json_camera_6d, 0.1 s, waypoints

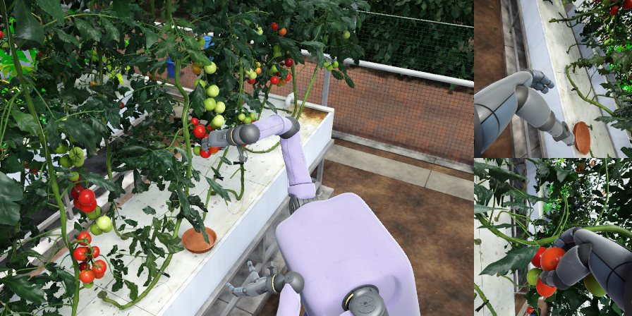R -86 -40 1740, -19 21 96, -98 -12 -17, 32, tips 17 17 105, 26 64 107, 7 64 107. L 12 402 1597, -54 -32 78, 66 -74 15, 83, tips 17 11 104, 26 -92 107, 7 -92 107. Camera 1412, -1 -83 -56
{"right": {"position": [-0.086, -0.040, 1.740], "rotation": [-0.079, 0.969, -0.233, -0.979, -0.119, -0.165], "gripper": 0.032, "thumb": [0.017, 0.017, 0.105], "index": [0.026, 0.064, 0.107], "middle": [0.007, 0.064, 0.107]}, "left": {"position": [0.012, 0.402, 1.597], "rotation": [-0.526, -0.597, -0.605, 0.660, -0.736, 0.153], "gripper": 0.083, "thumb": [0.017, 0.011, 0.104], "index": [0.026, -0.092, 0.107], "middle": [0.007, -0.092, 0.107]}}

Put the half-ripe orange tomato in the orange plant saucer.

{"right": {"position": [-0.084, -0.039, 1.740], "rotation": [-0.068, 0.971, -0.230, -0.980, -0.108, -0.166], "gripper": 0.016, "thumb": [0.018, 0.034, 0.101], "index": [0.026, 0.051, 0.103], "middle": [0.007, 0.057, 0.105]}, "left": {"position": [0.012, 0.402, 1.597], "rotation": [-0.526, -0.597, -0.605, 0.660, -0.736, 0.153], "gripper": 0.083, "thumb": [0.017, 0.011, 0.104], "index": [0.026, -0.092, 0.107], "middle": [0.007, -0.092, 0.107]}}
